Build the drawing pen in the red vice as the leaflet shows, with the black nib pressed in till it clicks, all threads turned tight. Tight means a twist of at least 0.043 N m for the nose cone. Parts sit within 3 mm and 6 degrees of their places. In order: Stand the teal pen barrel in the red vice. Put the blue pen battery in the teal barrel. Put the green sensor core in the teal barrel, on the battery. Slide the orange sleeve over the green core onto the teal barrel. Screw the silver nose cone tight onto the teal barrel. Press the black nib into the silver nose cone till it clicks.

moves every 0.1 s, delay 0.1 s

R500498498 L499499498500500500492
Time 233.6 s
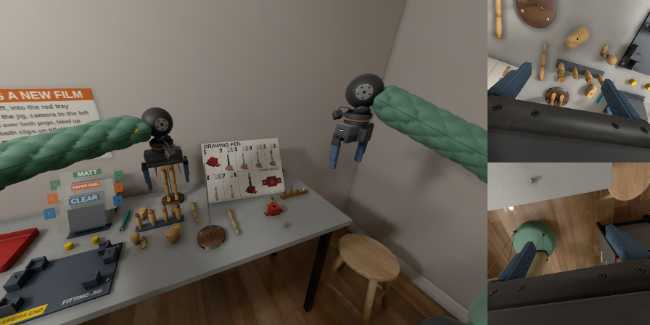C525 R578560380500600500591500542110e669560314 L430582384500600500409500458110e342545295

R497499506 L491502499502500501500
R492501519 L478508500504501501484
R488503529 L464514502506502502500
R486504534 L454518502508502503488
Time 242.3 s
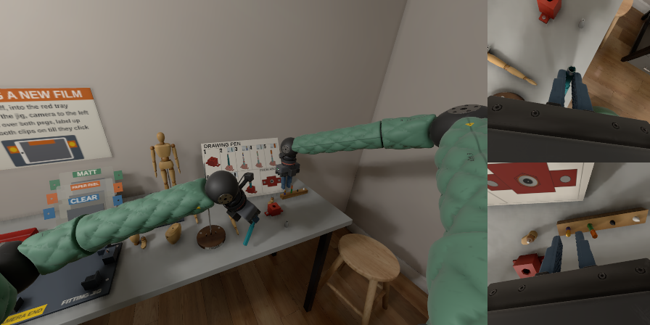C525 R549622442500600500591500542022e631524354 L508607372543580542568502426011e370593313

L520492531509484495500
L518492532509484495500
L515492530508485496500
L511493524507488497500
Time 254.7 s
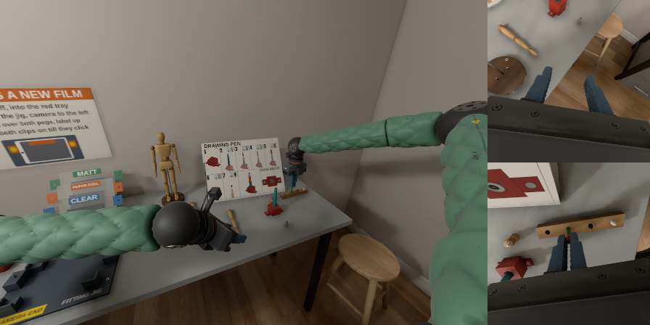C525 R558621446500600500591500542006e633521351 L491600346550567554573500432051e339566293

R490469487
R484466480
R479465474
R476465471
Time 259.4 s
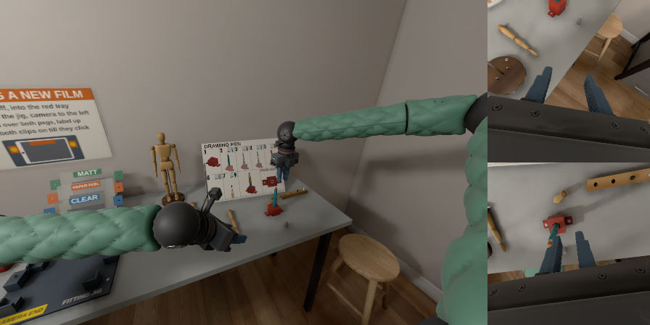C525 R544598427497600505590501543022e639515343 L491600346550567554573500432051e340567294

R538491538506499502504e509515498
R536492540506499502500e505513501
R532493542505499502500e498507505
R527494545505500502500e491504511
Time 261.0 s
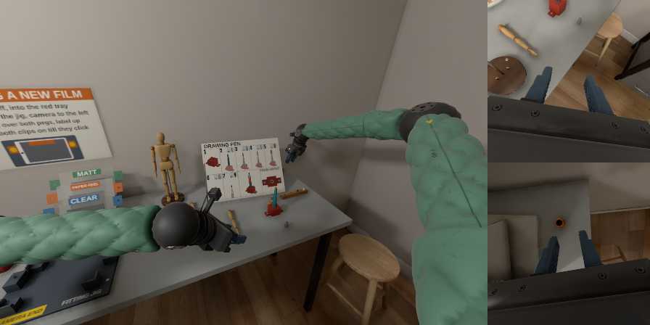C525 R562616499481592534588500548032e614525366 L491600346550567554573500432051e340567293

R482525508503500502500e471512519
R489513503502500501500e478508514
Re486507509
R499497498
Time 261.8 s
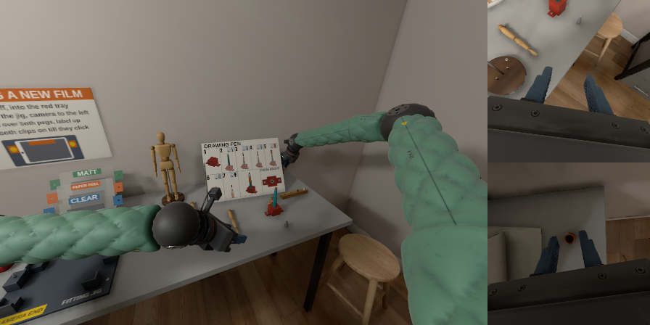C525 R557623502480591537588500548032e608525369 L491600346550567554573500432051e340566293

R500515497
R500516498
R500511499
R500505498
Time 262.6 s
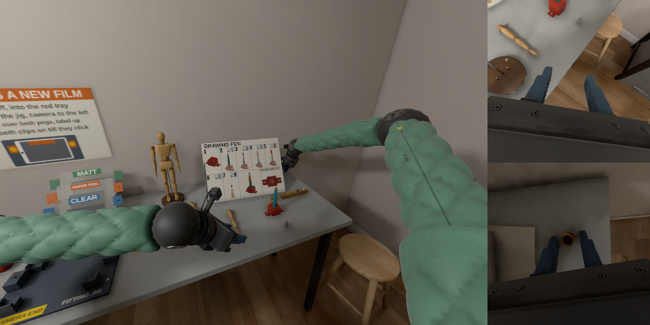C525 R557630501479591537588500548032e608529370 L491600346550567554573500432051e340566293

hold
hold
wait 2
R501496498
R503487495500498500500
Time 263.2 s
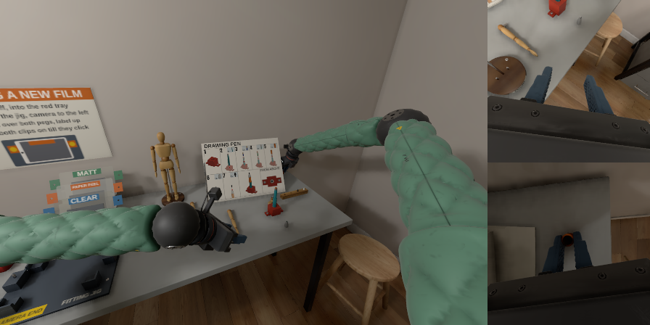C525 R557631501479591537588500548016e608529370 L491600346550567554573500432051e340566293

R506478488500495500500
R515477474501490500500
R523482460500484500500
R529485453500481500500
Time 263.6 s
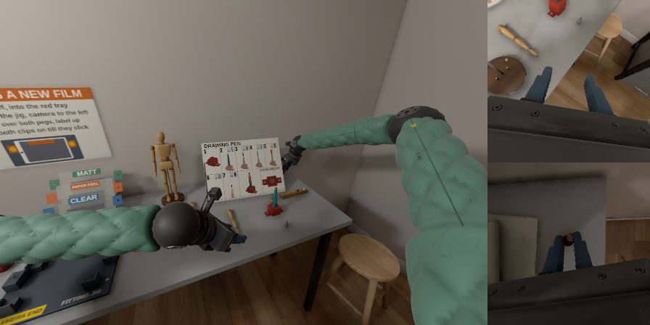C525 R562624494476591535582499558016e622527361 L491600346551567554573500432051e340566293

R528485453500481500500
R523485454499481500500
R516485454499480500500
R506483454500480500500
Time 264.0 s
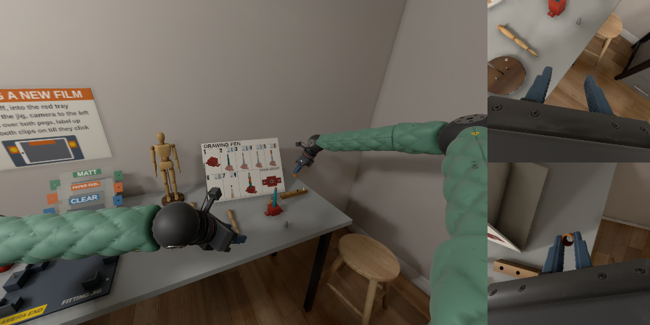C525 R573617472466590525559500581016e642532346 L490600346551567554573500432051e339567293

R496482455500480500500
R485482456499480500500
R474482457499480500500
R467481459499480500500
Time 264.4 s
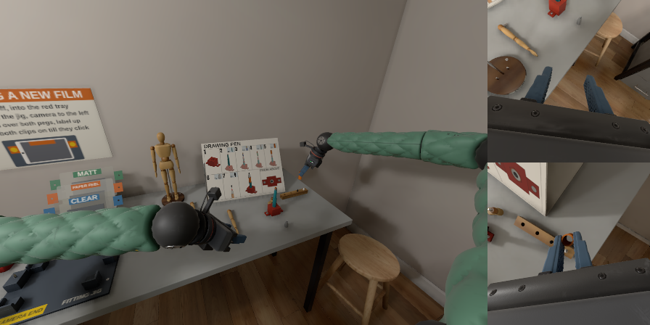C525 R569612456461590516537500593016e651537337 L490600346551567554573500432051e339567293

R463480458499480500500
R462480459500481500500
R463481459500481500500
R463480458499480500500
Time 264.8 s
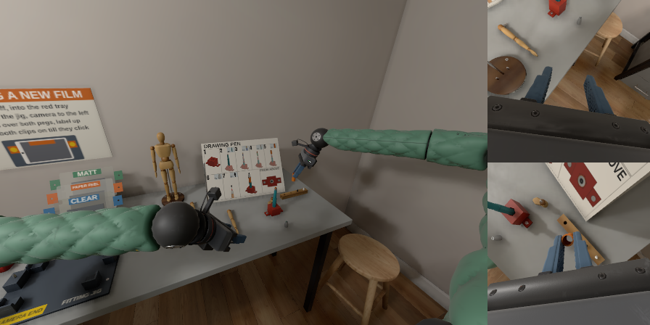C525 R552603437458591503505499600016e652535336 L490600346551567554573500432051e339567293

R463480459499480500500
R462480459500481500500
R464481460500481500500
R470484466499484500500
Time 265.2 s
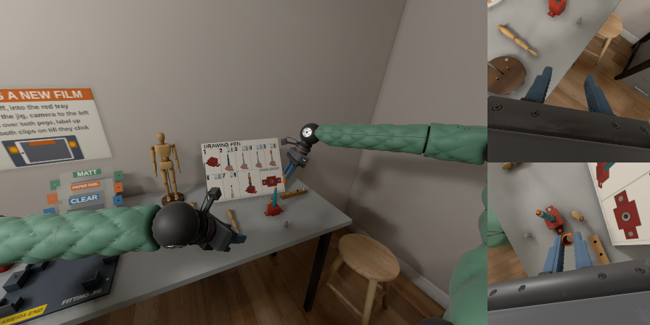C525 R538596422459591492480499598016e650530338 L490600346550567554573500432051e339567293

R478488475499488500500
R487492485500493501500
hold
hold
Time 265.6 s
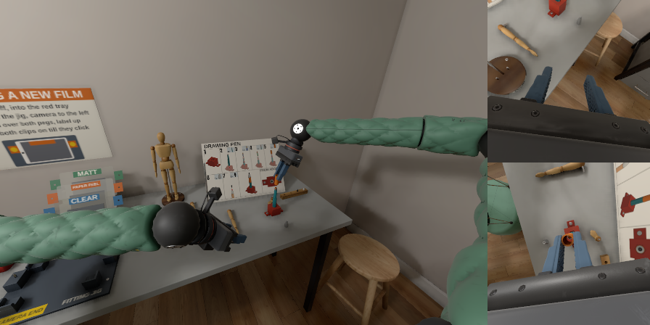C525 R530593414460591486465500594016e648528339 L491600346550567554573500432051e340567294

hold
R500503499
R500508498
R500510498
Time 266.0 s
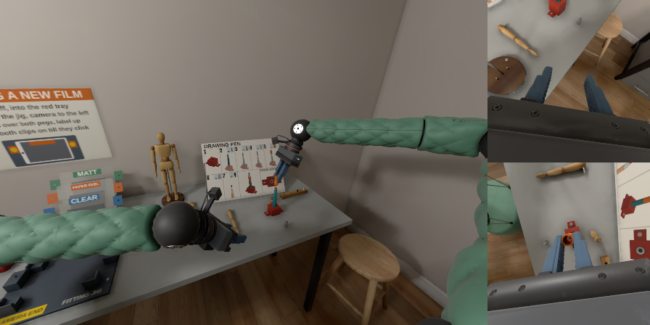C525 R531595414460591486466500594016e648528339 L490600346550567554573500432051e339567293

R500508499
R500507499
R500507499
R499510498
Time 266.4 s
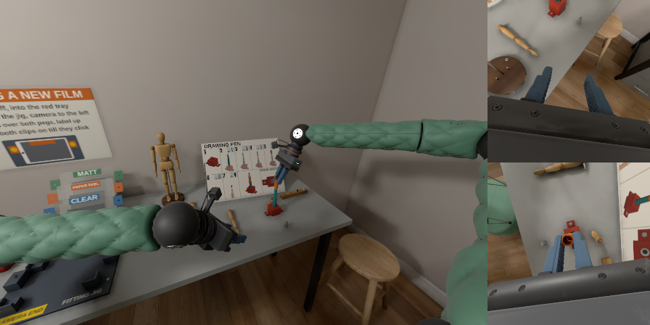C525 R531599414460591486466500594016e648529340 L490600346550567554573500432051e339567293

R499514498
R500518499
R500519499
R500516499
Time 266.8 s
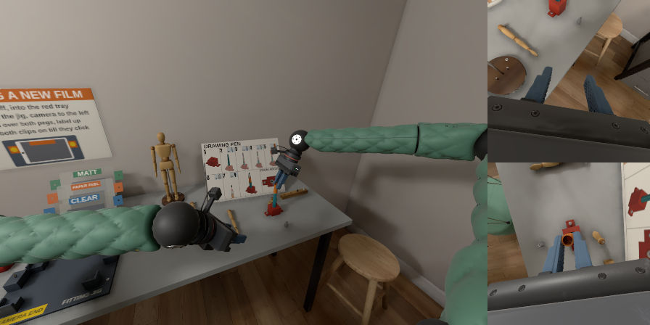C525 R531607414460591486466500594016e647530341 L490600346550567554573500432051e339567293

R500511498
R500505498
hold
hold
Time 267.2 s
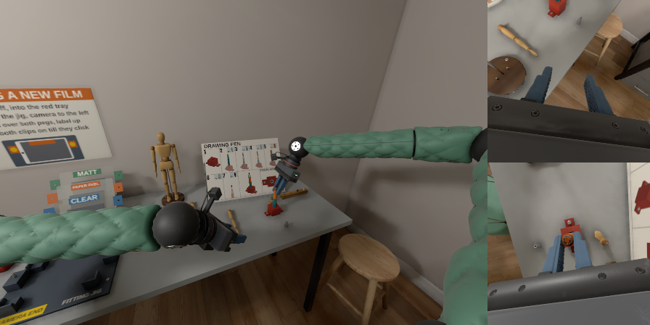C525 R531610414460591486466500594016e647531341 L490600346550567554573500432051e339567293

R500498499500500500518
hold
hold
hold
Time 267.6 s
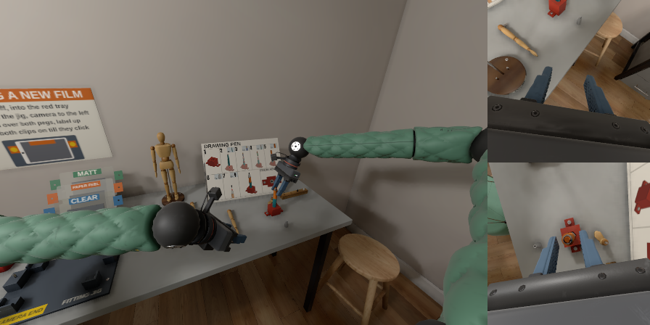C525 R531610414460591486466500594034e647531342 L490600346550567554573500432051e339567293

R499497498
R499488498
R500479499
R500475499
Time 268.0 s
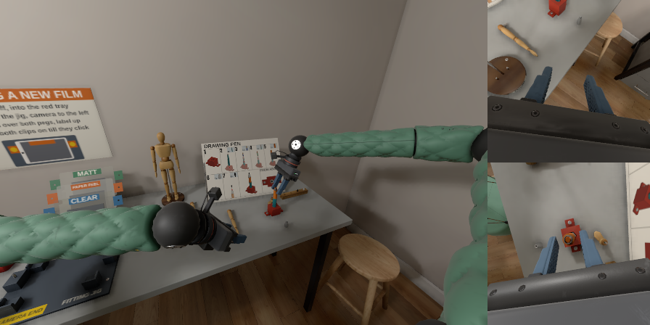C525 R531606414460591486466500594034e647530341 L490600346550567554573500432051e339567293

R501475498500500499500e497496502
R509483493501497497500
R520491487502494495500
R530496478503491493500
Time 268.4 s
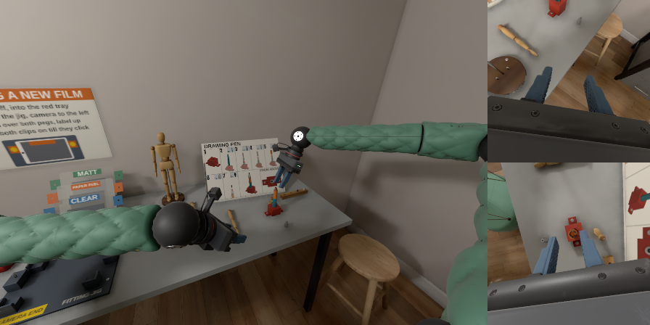C525 R535599411464592486462500592034e651531338 L491600346551567554573500432051e340567293

R534500470504488491500
R525507464505486490500
R513515462506486490500
R502525471507486490500
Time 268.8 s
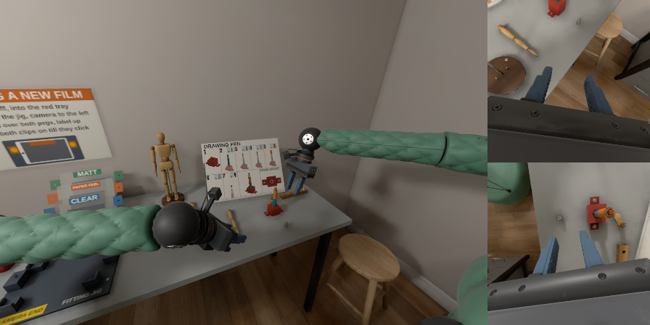C525 R545603398480597488445499583034e658539330 L490600346550567554573500432051e339567294

R495532484507486490500e488491514
R489540491507486490500
R487543493507486492500
R489535495507489494500
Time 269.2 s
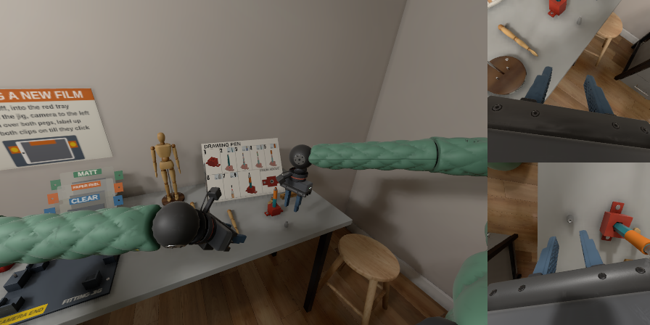C525 R542620393495600495429500570034e652534336 L490600347551567554573500432051e339567293

R492526495505492495500
R496513497503496497500
R498503498
hold
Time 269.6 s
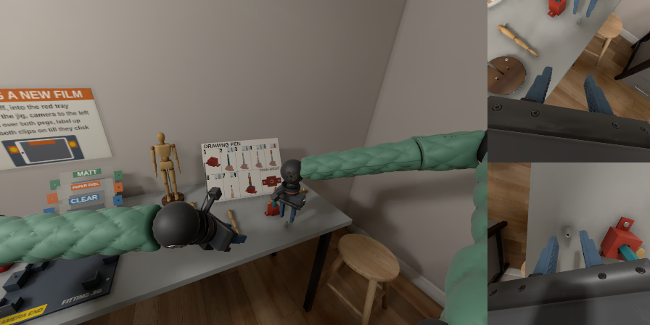C525 R540628392500600500423500564034e648531341 L491600346550567554573500432051e340567294

hold
R501505499
R501512499
R501515498
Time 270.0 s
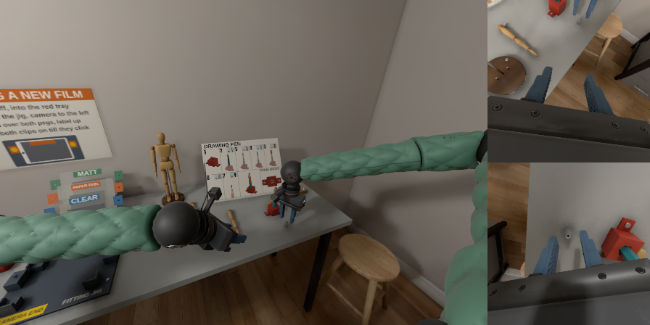C525 R540631392500600500424500564034e647531341 L491600347550567554573500432051e340567294

R500513498e494503508
R500510499
R500507499
R500504499
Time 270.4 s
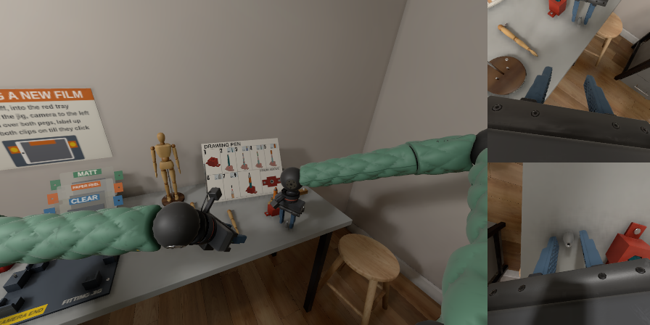C525 R540636392500600500423500564034e647533343 L491600346550567554573500432051e339567293

hold
hold
R499498498500500500466
hold
R500498499
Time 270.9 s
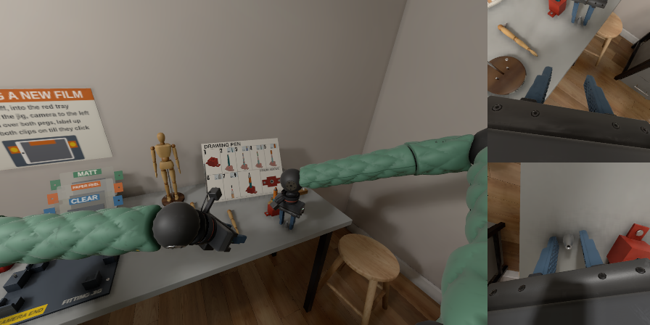C525 R540637392500600500424500564016e646533343 L491600346550567554573500432051e340567294

hold
R500496499
R499487498500499500500
R497475498500497500500
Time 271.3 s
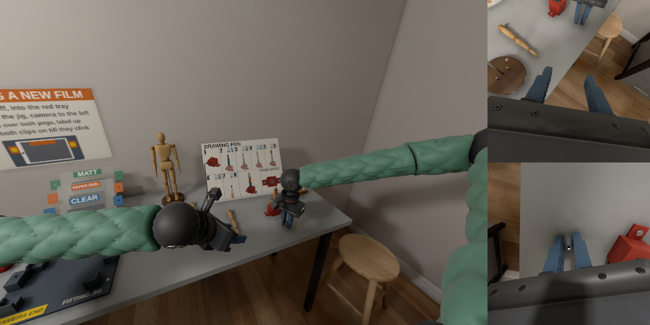C525 R540636392500600500423500564015e647533342 L491600346550567554573500432051e340567293

R493462497500492500500
R489454495500487500500e496487500
R486451495500484500500e493485502
R486453496500484500500e491483503
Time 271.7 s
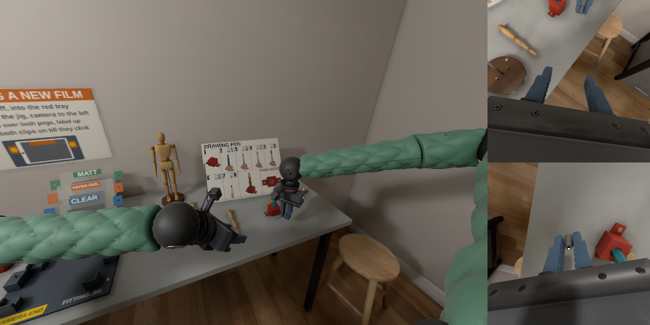C525 R536617391500600500413500550015e647528341 L490600346551567554573500432051e339567294

R486455498500483500500e488481505
R486462503500483500500e485481508
R484470516500483500500e478479514
R484479529500484500500e472480519
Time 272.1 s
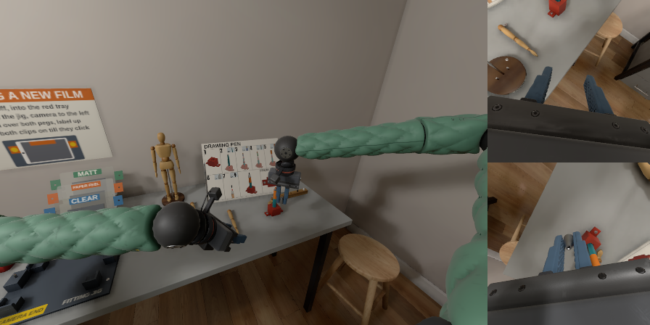C525 R531602392500600500404500529015e642520343 L491600347550567554573500432051e340567294

R491488539500484500500e476487518
R502496541501485500500e482496515
R509498535501487500500e489501511
R510498524501491500500
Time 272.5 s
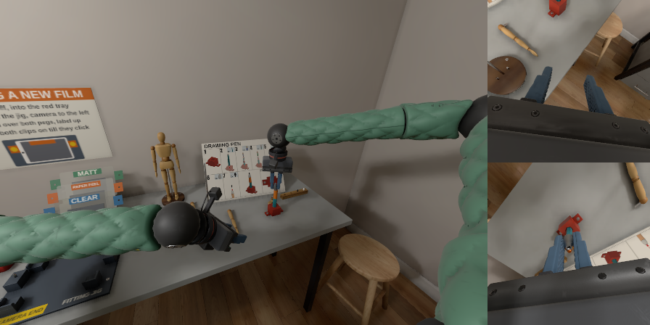C525 R529598409500600500400500506015e636517347 L491600346550567554573500432051e340567294

R506498511
R501498503500498500500
R499498499
hold
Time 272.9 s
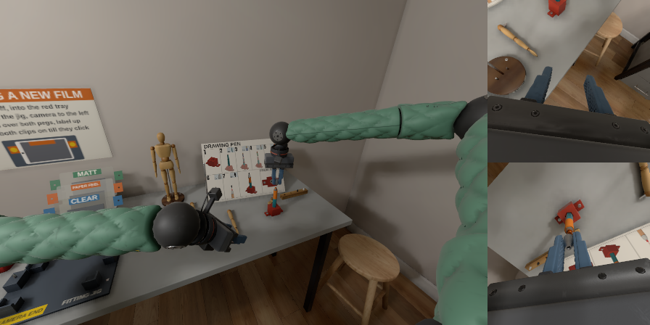C525 R531598414500600500400500499015e636517348 L491600346550567554573500432051e340567293

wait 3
R500498498
hold
hold
R500499499
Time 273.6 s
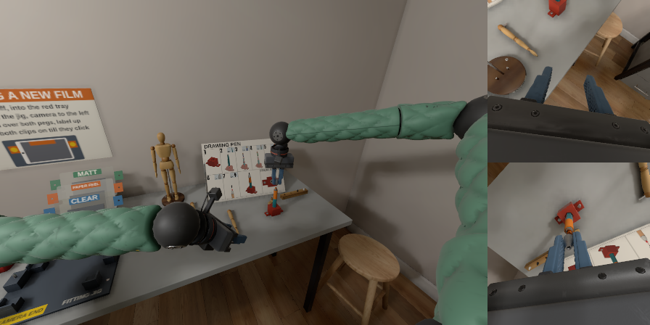C525 R531599414500600500400500500015e636517347 L491600346550567554573500432051e340567293

hold
R500501499
R499507498
R499510498
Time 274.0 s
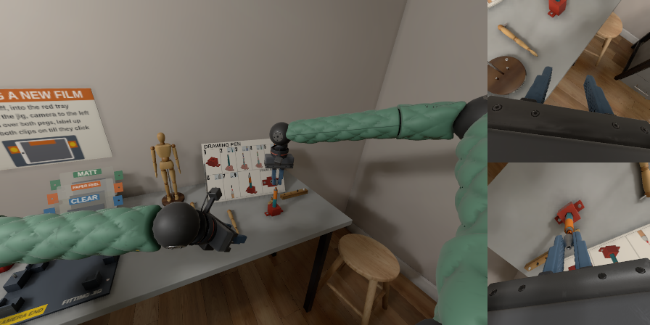C525 R531601414500600500400500500015e636518348 L491600346550567554573500432051e340567294

R500509499
R500507499
R499507498
R499505498501513500500
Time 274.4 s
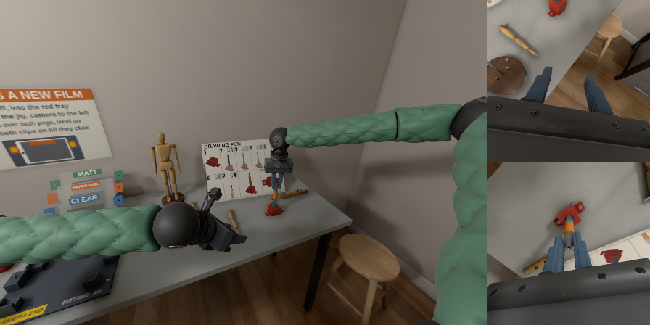C525 R531604414500600500400500500015e635518349 L491600346550567554573500432051e340567294

R500504499501534500500
R501504499500549500500e492496505
R501504499499554500500e492496505
R500500499500554500500e491493504
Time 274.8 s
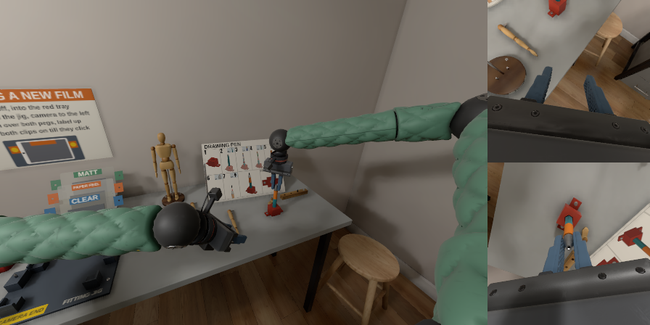C525 R531605414500600500420500560015e635516349 L491600347550567554573500432051e340567294

R500500499500554500500
R500500498500555500500
R500500499500555500500
R500500499500555500500e490492505
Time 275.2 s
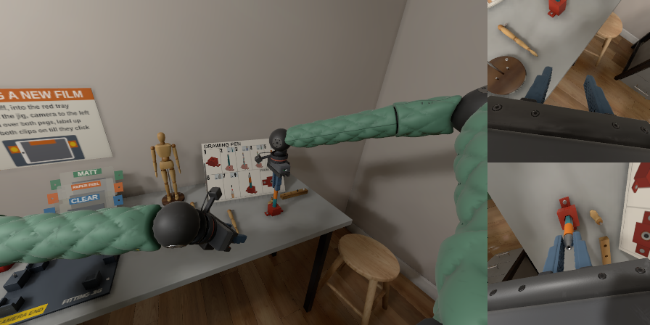C525 R531605414500600500498500600015e632511348 L491600347550567554573500432051e340567294

R500500499500555500500
R500500498500555500500
R500500498500555500500
R500500499501555500500
